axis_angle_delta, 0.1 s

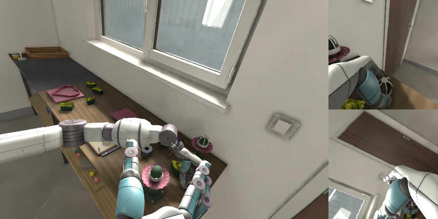R 711 -109 429, 61 79 8, 79 -60 -12, 119, tips 21 -14 152, 30 130 154, 6 130 155. L 984 10 20, -16 -52 -84, -96 29 0, 36, tips 23 -18 153, 22 -96 154, 9 -54 87. Base. Camera 585 -266 658, 46 72 -52, 88 -45 15

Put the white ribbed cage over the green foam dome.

right position: 0.1 0.0 0.0
left position: 0.0 0.0 -0.3; rotation: 0.99 0.03 0.15 0.1; gripper: 2.2; thumb: -0.1 -0.4 -0.1; index: 0.0 0.3 -0.1; middle: 0.0 0.0 -0.4
base: 0.0 0.0 0.0
